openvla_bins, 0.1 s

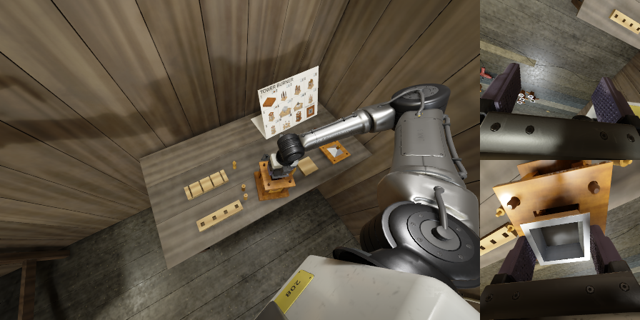R 167 38 685, 0 45 89, 99 -13 7, 71. L -414 226 86, 0 46 89, 76 -57 29, 94. Base. Head -40 63. Camera 1646, 0 -46 -89

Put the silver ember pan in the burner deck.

128 130 131 128 128 128 165 128 128 128 128 128 128 255 128 128 128 128 128
